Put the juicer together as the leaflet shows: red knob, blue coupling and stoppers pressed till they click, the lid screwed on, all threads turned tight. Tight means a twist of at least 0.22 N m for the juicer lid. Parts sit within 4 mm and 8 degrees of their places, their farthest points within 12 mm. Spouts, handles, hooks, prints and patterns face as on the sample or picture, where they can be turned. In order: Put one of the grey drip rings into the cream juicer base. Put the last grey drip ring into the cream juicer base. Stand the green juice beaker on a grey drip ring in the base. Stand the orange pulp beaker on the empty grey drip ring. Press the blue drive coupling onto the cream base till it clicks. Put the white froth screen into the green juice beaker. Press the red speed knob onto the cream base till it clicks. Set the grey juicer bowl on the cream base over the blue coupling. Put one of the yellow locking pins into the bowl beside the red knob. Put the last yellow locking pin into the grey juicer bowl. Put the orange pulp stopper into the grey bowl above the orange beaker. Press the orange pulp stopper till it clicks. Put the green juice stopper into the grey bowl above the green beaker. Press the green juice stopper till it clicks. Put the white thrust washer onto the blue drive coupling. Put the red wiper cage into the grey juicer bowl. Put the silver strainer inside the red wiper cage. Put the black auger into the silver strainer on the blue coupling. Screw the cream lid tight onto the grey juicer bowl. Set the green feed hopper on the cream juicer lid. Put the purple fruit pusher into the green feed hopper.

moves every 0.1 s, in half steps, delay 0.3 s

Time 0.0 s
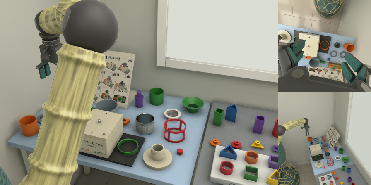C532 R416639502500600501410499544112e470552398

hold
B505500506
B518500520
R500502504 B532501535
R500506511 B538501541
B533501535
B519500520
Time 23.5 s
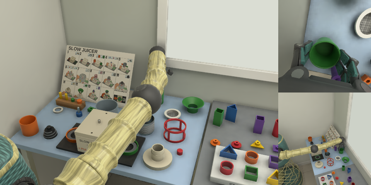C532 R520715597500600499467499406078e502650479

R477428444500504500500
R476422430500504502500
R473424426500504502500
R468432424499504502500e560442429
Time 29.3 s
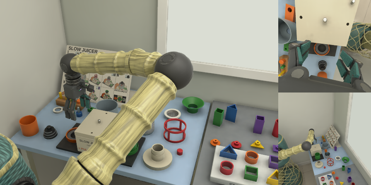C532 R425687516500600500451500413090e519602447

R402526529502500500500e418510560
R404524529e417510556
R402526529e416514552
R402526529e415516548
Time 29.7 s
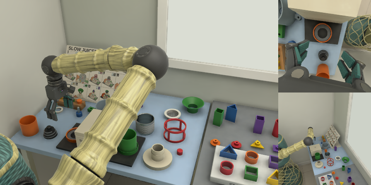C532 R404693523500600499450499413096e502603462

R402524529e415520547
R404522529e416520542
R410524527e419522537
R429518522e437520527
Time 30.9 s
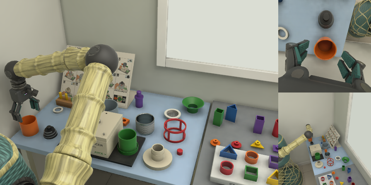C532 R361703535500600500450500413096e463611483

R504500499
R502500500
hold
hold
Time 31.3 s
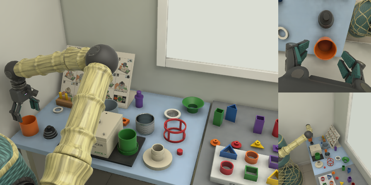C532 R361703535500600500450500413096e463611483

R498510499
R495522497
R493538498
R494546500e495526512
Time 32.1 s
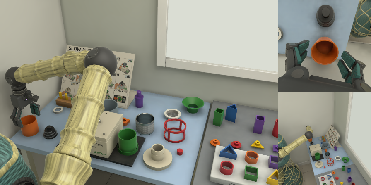C532 R360712535500600500450500413096e462614484

hold
R500498500500500500478
hold
hold
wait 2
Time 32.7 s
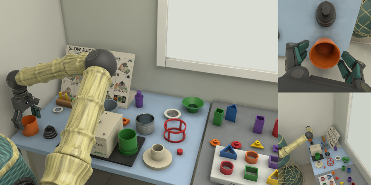C532 R360715535500600500450500413096e462616485

hold
hold
hold
hold
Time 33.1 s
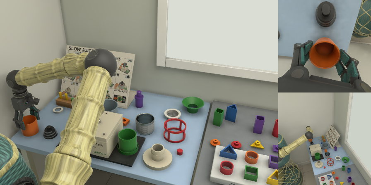C532 R360715535500600500450500413079e462616485

hold
hold
R498502499
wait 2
R500502500
R500498500
R502486500
R504466499
R519440495500502500500e525472483
R537424491500506500500e543464475
R561428487500508500500e559460466
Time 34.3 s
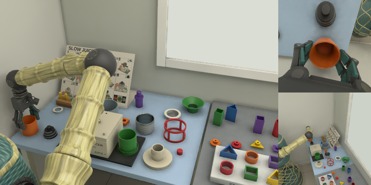C532 R360714535500600500450500413079e462616485

R576444483500508500500e571464461
R590470479498508500500e581476461
R597492477498508500500e585488462
R602506478500508498500e585494460
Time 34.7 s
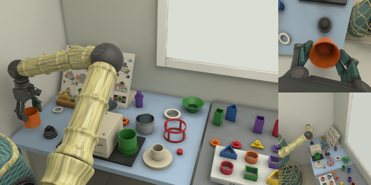C532 R368700533500600500447500415079e470608479

R599510477500506498500e582498458
R597516475498506499500e580500457
R595522478498508500500e576506458
R594528480500508500500e572510459
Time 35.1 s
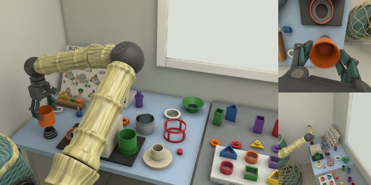C532 R388696528500600501442500418079e488604471

R588530480500506498500e566512460
R566524483500504498500e548510469
R541516490500504500500e530508480
R517506496
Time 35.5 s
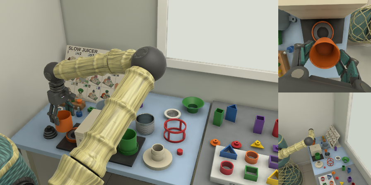C532 R409701524499600500438500422079e505606461

hold
R500500500500500498500
hold
hold
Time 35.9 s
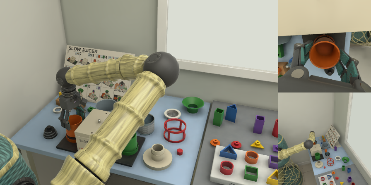C532 R419705521499600500436500423079e513607456

R498506500
R499514502
R500518502
R500516500
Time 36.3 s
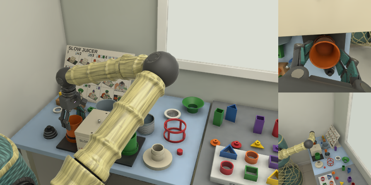C532 R419705521500600500436500423079e512607457

R500510500
hold
hold
hold
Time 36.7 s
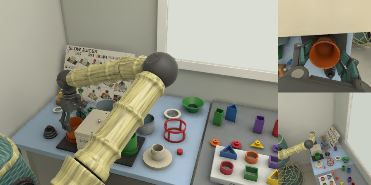C532 R420709521500600500436500423079e512608458

R500498498500500500512
hold
hold
hold
hold
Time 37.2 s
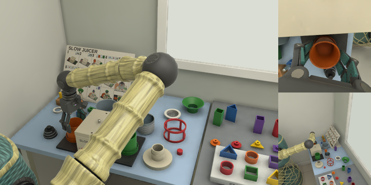C532 R420709521500600500436500423079e512609458

hold
R498486500
R499468502500500500495e504492493
R498444515500506500500e500484492
R498434533500514500486e488476495
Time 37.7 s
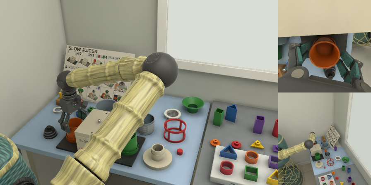C532 R420709521500600500436500423091e512608458

R495448561500520500500e472482511
R490472583500526500492e460498529
R491500593500530500500e453512541
R491522593500530500492e450522548
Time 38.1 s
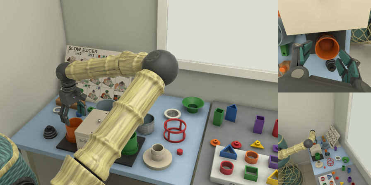C532 R419699525500600500432500426076e511605456

R492536591502528500500e451530550
R492546589502528500490e451536550
R491548585502528500500e450540548
R492544581502526500500e451538543
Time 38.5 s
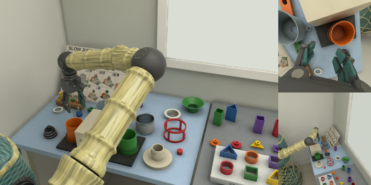C532 R418697543500600499419499442059e502607464

R495534561502520500500e463530532
R498522540502514500500
R498512517
R499504504
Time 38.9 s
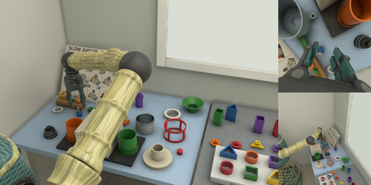C532 R416706562500600499409499460048e491615475

hold
hold
R500514500
R500530498
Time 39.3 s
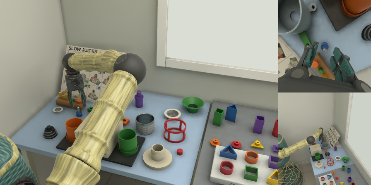C532 R415709567500600500406500465048e487618477

R498550499e501526510
R500560498e501532512
R500554498e501528510
R500538500
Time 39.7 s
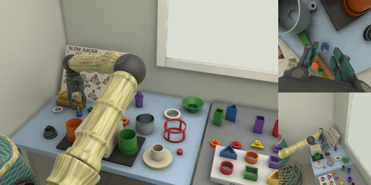C532 R416712567500600500406500465048e487619478

R498518500
hold
hold
R500500498500500500460
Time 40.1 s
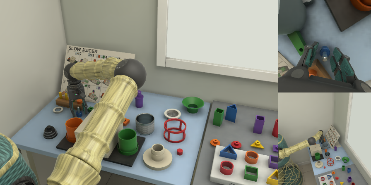C532 R416723567500600500406500465048e487624480

R500500498500500500460
R500500500500500500460
R500500500500500500490
R500500500500500500490
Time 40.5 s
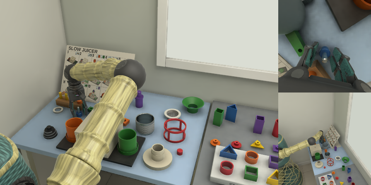C532 R415724567500600500406500465042e487625480

R500498500500500500490
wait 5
R500484498
R504464491500498500500
R517444471500492500500e530466474
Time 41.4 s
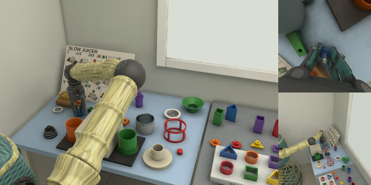C532 R416724567500600500406500465028e487625480

R531432451500486500500e551458458
R538426441500482500500e559452448
R539426436498482500500e558452444
R539424436498482500500e557456442
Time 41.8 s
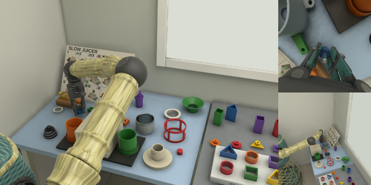C532 R417717564500600500407500463028e490620477

R539424436498480500500e555458441
R539424436498480499500e553460439
R539426436498482499500e553466439
R540432432498482500500e554470435
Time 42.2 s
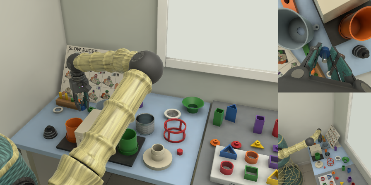C532 R425701551499600501413500451028e503610465

R545440427498480500500e556476430
R551460419498480500500e562486426
R553482416498480500500e566498427
R552506414498480499500e565510432
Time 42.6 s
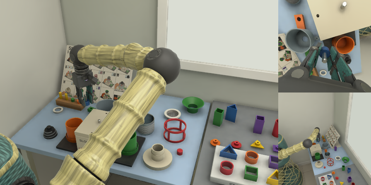C532 R434686537500600501421500439028e515602451

R550524419498482499500
R538528441498486500500
R524522463498490500500
R510514483
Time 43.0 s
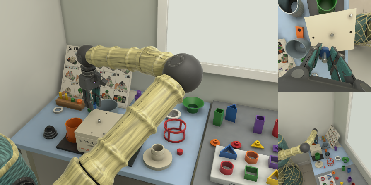C532 R445681519500600501431500428028e528601436

hold
hold
hold
R498512500
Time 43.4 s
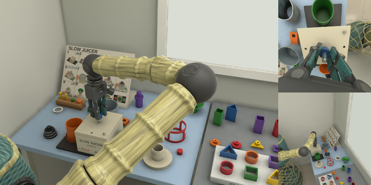C532 R451686510499600500436500423028e535604428

R498524499
R498528500e504514507
R500524500e504516507
R500516500
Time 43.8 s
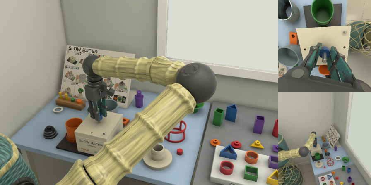C532 R451688510500600500436500423028e535604429

hold
hold
R500518500500500500500
R500524500
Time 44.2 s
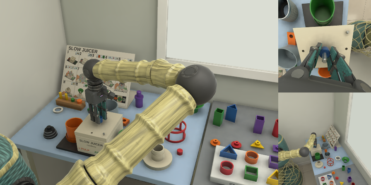C532 R451691510500600500436500423028e535606430

R500528500
R500534500
R500538500
R500538500
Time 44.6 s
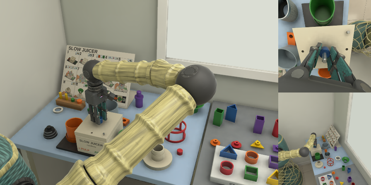C532 R451692510500600501436501423028e535606430

R500534500
hold
hold
R500516500
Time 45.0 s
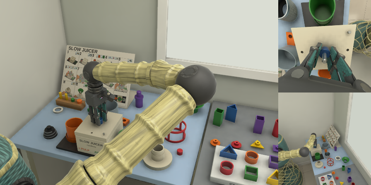C532 R451693510500600501436501423028e535606430

R498502499e502504501
R498498499
hold
hold
hold
